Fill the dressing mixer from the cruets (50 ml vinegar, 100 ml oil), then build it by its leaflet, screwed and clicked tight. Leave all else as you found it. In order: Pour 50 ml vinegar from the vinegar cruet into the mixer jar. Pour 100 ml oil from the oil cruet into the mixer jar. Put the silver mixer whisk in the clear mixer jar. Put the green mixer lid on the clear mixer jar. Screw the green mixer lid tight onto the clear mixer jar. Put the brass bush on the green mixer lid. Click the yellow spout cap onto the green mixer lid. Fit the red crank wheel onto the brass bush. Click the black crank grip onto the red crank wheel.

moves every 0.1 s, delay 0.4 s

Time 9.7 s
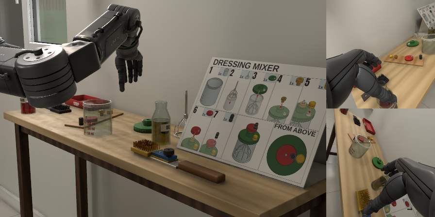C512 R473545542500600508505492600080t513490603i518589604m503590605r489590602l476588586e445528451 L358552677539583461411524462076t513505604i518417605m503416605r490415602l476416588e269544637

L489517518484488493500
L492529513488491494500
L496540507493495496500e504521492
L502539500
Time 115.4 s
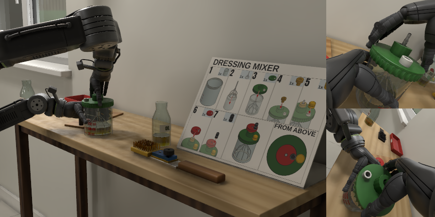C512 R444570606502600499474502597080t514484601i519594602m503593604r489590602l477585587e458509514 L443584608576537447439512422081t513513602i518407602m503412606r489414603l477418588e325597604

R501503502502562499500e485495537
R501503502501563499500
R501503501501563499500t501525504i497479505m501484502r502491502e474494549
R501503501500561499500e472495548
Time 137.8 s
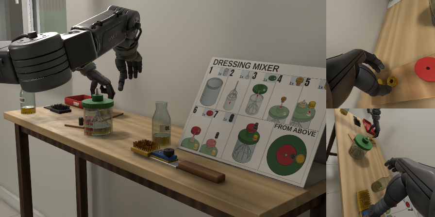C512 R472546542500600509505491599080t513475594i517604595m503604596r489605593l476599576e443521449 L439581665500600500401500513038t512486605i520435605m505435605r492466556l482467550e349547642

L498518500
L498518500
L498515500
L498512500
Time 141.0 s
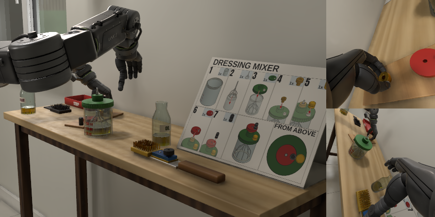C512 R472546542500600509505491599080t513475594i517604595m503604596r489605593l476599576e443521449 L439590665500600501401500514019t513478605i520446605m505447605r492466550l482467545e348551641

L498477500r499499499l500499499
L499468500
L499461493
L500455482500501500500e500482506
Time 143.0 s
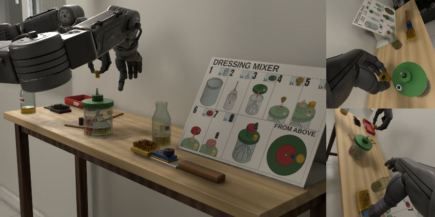C512 R472546542500600509505491599080t513475594i517604595m503604596r489605593l476599576e443521449 L444545611500600501404500529018t513478604i520447605m505447605r491464547l482465542e354521643

hold
L498500499
hold
hold
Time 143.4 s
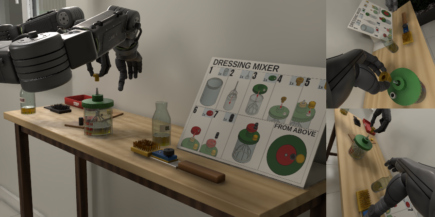C512 R472546542500600509505491599080t513475594i517604595m503604596r489605593l476599576e443521449 L445547606500600501405500530019t513478604i520447605m505447605r491464547l482465542e356522642

hold
hold
hold
hold
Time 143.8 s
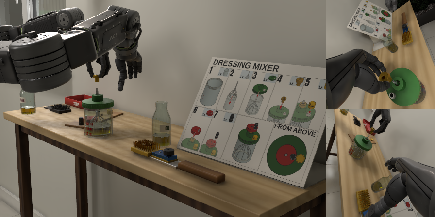C512 R472546542500600509505491599080t513475594i517604595m503604596r489605593l476599576e443521449 L445548606500600500405500531019t512478604i520447605m505447605r491464547l482465542e356523642

hold
hold
hold
hold
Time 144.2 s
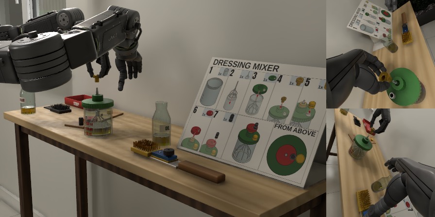C512 R472546542500600509505491599080t513475594i517604595m503604596r489605593l476599576e443521449 L445548606500600500405500531019t512478604i520447605m505447605r491464547l482465542e356523642

hold
hold
hold
hold
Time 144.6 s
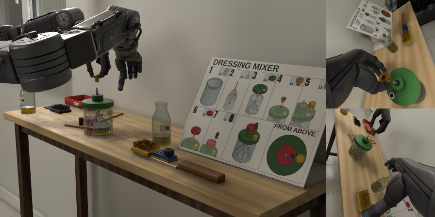C512 R472546542500600509505491599080t513475594i517604595m503604596r489605593l476599576e443521449 L445548606500600500405500531019t512478604i520447605m505447605r491464547l482465542e356523642

hold
hold
hold
Lt502488497m500507497
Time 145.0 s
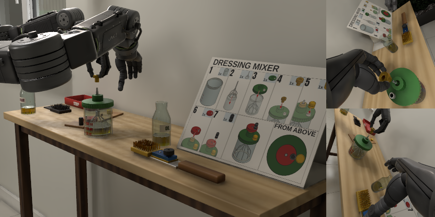C512 R472546542500600509505491599080t513475594i517604595m503604596r489605593l476599576e443521449 L445548606500600500405500531019t512478604i520447605m505447605r491464547l482465542e356523642

hold
hold
hold
hold
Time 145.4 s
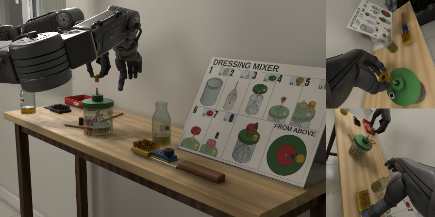C512 R472546542500600509505491599080t513475594i517604595m503604596r489605593l476599576e443521449 L445548606500600500405500531019t512478604i520447605m505447605r491464547l482465542e356523642

hold
hold
hold
hold
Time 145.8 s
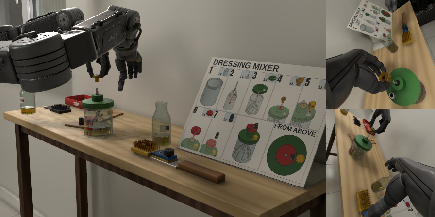C512 R472546542500600509505491599080t513475594i517604595m503604596r489605593l476599576e443521449 L445548606500600500405500531019t513478605i520447605m505447605r491464547l482465542e356523642

hold
hold
hold
hold
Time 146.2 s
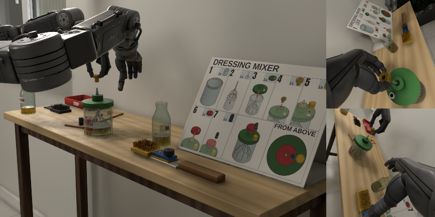C512 R472546542500600509505491599080t513475594i517604595m503604596r489605593l476599576e443521449 L445548606500600500405500531019t513478605i520447605m505447605r491464547l482465542e356523642

hold
hold
L498505500502500499500
L498511500503500498500
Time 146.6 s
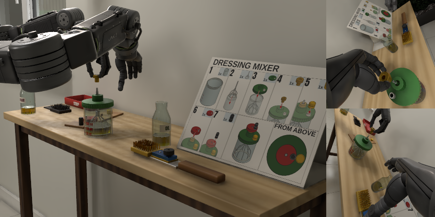C512 R472546542500600509505491599080t513475594i517604595m503604596r489605593l476599576e443521449 L445548606500600500405500531019t513478605i520447605m505447605r491464547l482465542e356523642

L498515499503500498500t500487497
L498516500
L498515500
L498513500
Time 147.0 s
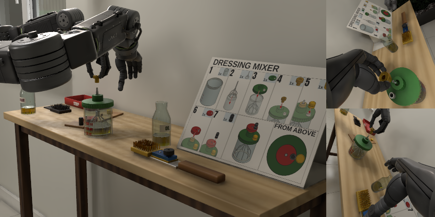C512 R472546542500600509505491599080t513475594i517604595m503604596r489605593l476599576e443521449 L445549606501600502405500531019t513478605i520447605m505447605r491464547l482465542e356523642

L499511500
L499509500
L499507500
L499506500
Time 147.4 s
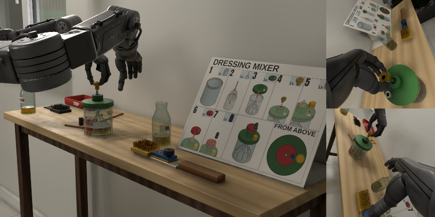C512 R472546542500600509505491599080t513475594i517604595m503604596r489605593l476599576e443521449 L445555606502600504405501531019t513478605i520447605m505447605r491464547l482465542e355526642

L499507500
L498508500
L498509500
L498509500
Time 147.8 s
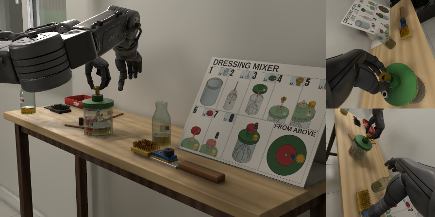C512 R472546542500600509505491599080t513475594i517604595m503604596r489605593l476599576e443521449 L445558606502600504405501531019t513479605i520447605m505447605r491464547l482465542e355528642

hold
hold
hold
hold
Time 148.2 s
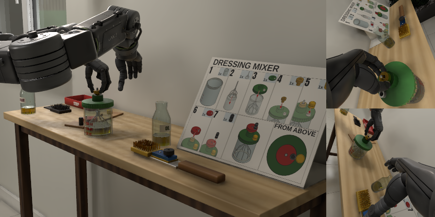C512 R472546542500600509505491599080t513475594i517604595m503604596r489605593l476599576e443521449 L445561606502600504405501531019t513479605i520447605m505447605r491464547l482465542e355529642

Lm500507497
Lt500485496m500508497
Lt500483495i498507498m500509496
Lt501482495i498508498
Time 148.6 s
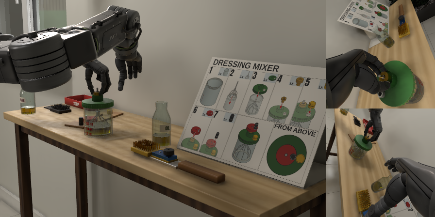C512 R472546542500600509505491599080t513475594i517604595m503604596r489605593l476599576e443521449 L445562606502600504405501531019t513478605i520447605m505447605r491464547l482465542e355530642

hold
hold
hold
hold
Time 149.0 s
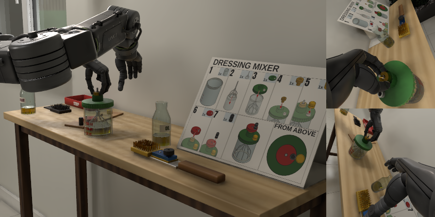C512 R472546542500600509505491599080t513475594i517604595m503604596r489605593l476599576e443521449 L445562606502600504405501531018t512478605i520447605m505447605r491464547l482465542e355530642

hold
hold
hold
hold
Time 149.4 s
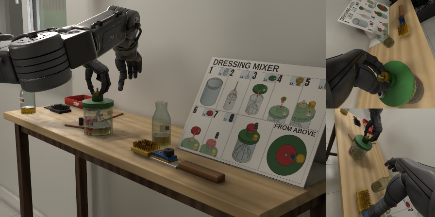C512 R472546542500600509505491599080t513475594i517604595m503604596r489605593l476599576e443521449 L445562606502600503405501531018t512478605i520447605m506447605r491464547l482465542e355530642

L499501500t501486496i499506498m499507497
Lt500495499i500502499m500502499
Lt500501500i500499500m500499500
Lt500501500i500498500
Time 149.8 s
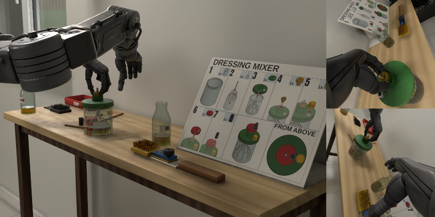C512 R472546542500600509505491599080t513475594i517604595m503604596r489605593l476599576e443521449 L445562606502600503405501531018t512478605i520447605m506447605r491464547l482465542e355530642

Lt500502500i500497500m500498500
Lt500502500m500497500
Lt500505500i500493501m500492500r500501501l500500501
Lt500506500i500490501m500490500
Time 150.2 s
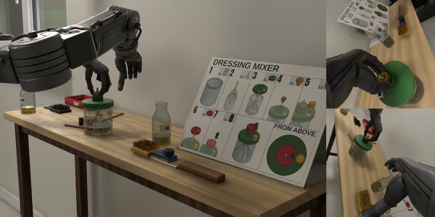C512 R472546542500600509505491599080t513475594i517604595m503604596r489605593l476599576e443521449 L445562606502600503405501531021t512480605i520447605m505446605r491464547l482465542e355530642

Lt500504500i500491501m500490501r500500504l500501503
Lt501500500i500496500m500496500r500501504l501502505
Li501500500m500500501r500501506
Li500501500m500502500l500500503
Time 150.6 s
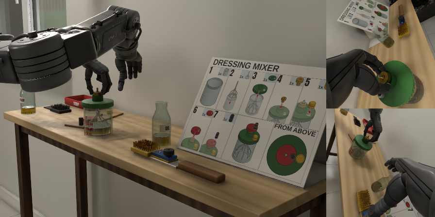C512 R472546542500600509505491599080t513475594i517604595m503604596r489605593l476599576e443521449 L445562606502600504405501531029t512483605i520442605m505442605r491465547l482465543e355530642

Lr500501504l500500501
Lr500500502l500500501
Ll500500501
hold
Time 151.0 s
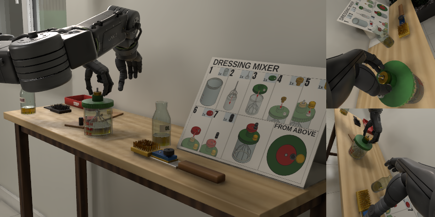C512 R472546542500600509505491599080t513475594i517604595m503604596r489605593l476599576e443521449 L445562606502600504405501531036t513485605i520436605m505436605r492466553l482467548e355530642

hold
Ll501500501
hold
hold
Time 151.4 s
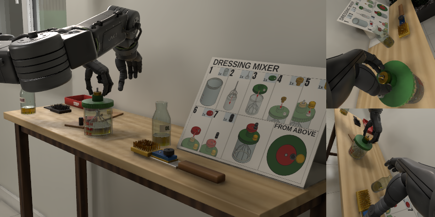C512 R472546542500600509505491599080t513475594i517604595m503604596r489605593l476599576e443521449 L445562606502600504405501531035t513485605i520437605m505437605r492466555l482467549e355530642

L498492501
L498482502
L498472511500497500500e500484501
Re501500501 L499466522500494500500e497480503
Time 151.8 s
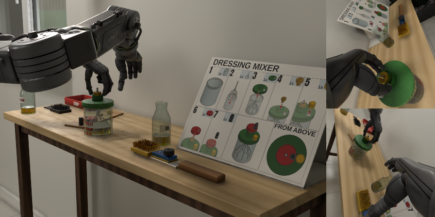C512 R472546542500600509505491599080t513475594i517604595m503604596r489605593l476599576e443521449 L445562606502600504405501531035t513485605i520437605m505437605r492466555l482467550e355530642

L499470538499489500500e492481505
L500478552499485500500e490487506
L500488562499482500500
L500495566499481500500
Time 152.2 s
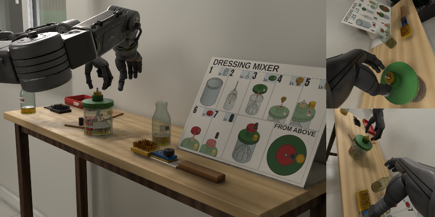C512 R472546542500600509505491599080t513475594i517604595m503604596r489605593l476599576e443521449 L445556608502600504404501529035t513485605i520437605m505437605r492466555l482467550e355528642

L500499567499480500500
L500500568500480500500
L500502567500480500500
L500506566500480500500
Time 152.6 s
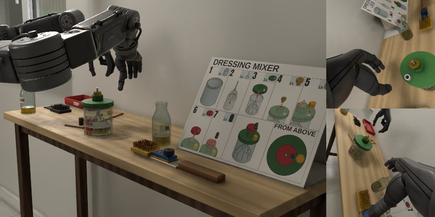C512 R472546542500600509505491599080t513475594i517604595m503604596r489605593l476599576e443521449 L445549629501600502400501508035t513485605i520437605m505437605r492466555l482467550e350522645

L500517562500481500500
L500530556500483499500
L500544544500487499500
L499554533500490500500
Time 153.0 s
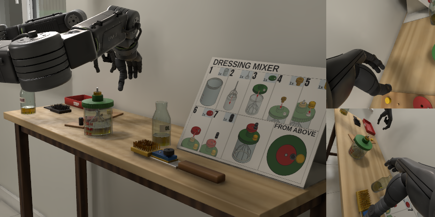C512 R472546542500600509505491599080t513475594i517604595m503604596r489605593l476599576e443521449 L445549649500600501401500487035t513485605i520437605m505437605r492466555l482467550e349522646

L499559524501493500500e506523496
L499559518501495500500
L499549511501496499500
L499536506
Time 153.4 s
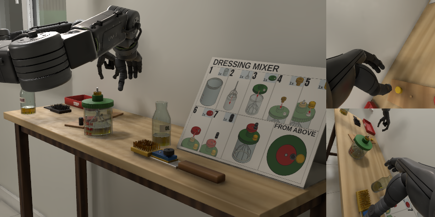C512 R472546542500600509505491599080t513475594i517604595m503604596r489605593l476599576e443521449 L446563669500600499405500468035t513485605i520437605m505437605r492466555l482467550e351528644

L498522502
hold
hold
L499500500500500500500
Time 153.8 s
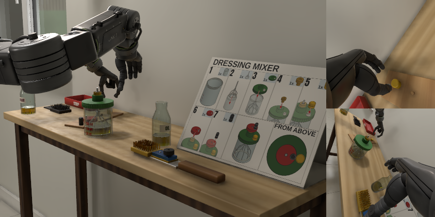C512 R472546542500600509505491599080t513475594i517604595m503604596r489605593l476599576e443521449 L446579674500600500407500463035t513485605i520437605m505437605r492466555l482467550e352534643

hold
hold
hold
L498499499
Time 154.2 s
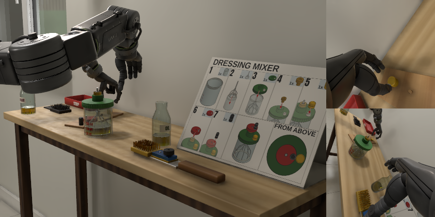C512 R472546542500600509505491599080t513475594i517604595m503604596r489605593l476599576e443521449 L446583674500600500407500462035t513485605i520437605m505437605r492466555l482467550e353537643

hold
hold
hold
hold
